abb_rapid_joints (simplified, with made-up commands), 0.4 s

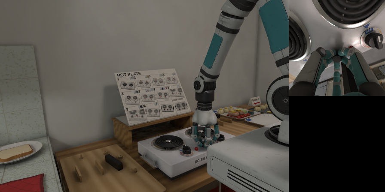R joints 6 13 138 0 29 168, 407 -33 89, 0 0 -100, -99 -11 0, 22, tips 0 -17 147, 17 -6 146, 11 16 146, -12 16 147, -18 -5 147. Torso joints 694. Base. Camera -159 554 446, 87 -47 -18, -48 -87 -5
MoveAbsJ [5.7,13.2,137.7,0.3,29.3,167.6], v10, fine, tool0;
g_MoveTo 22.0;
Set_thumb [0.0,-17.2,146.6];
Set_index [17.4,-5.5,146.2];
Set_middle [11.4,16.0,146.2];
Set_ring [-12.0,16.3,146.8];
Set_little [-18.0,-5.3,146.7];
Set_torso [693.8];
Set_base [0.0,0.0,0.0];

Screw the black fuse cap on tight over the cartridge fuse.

MoveAbsJ [5.7,13.3,137.7,0.2,29.2,167.5], v10, fine, tool0;
g_MoveTo 30.1;
Set_thumb [0.0,-22.1,146.9];
Set_index [21.9,-7.0,146.5];
Set_middle [14.3,20.5,146.7];
Set_ring [-14.9,20.8,147.2];
Set_little [-22.7,-6.9,147.1];
Set_base [0.1,0.2,0.0];
